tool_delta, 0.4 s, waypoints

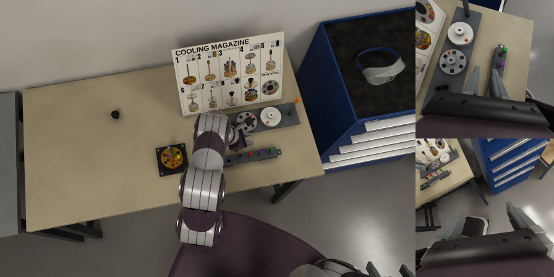R 532 1147 -3, -2 73 68, 99 10 -7, 94. L 152 1296 457, 57 81 17, 26 2 -97, 25. Base. Camera 1396, 0 94 33, 100 0 0

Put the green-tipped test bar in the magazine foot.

R500500500500500500500 L566550557493497504499 B500500500
